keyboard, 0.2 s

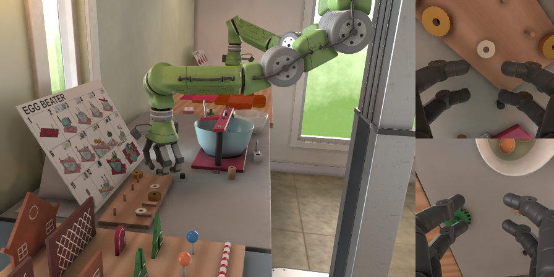R 119 262 1586, 0 100 0, -30 0 -95, 43, tips 19 -30 146, 18 29 147, -18 30 147, -18 -30 147. L -114 394 916, 0 100 0, -61 0 80, 32, tips 18 24 131, 18 -24 131, -18 -24 131, -18 24 130. Base. Camera 1269, 1 31 95, 100 -3 0

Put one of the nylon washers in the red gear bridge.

L> a2 f6 s1
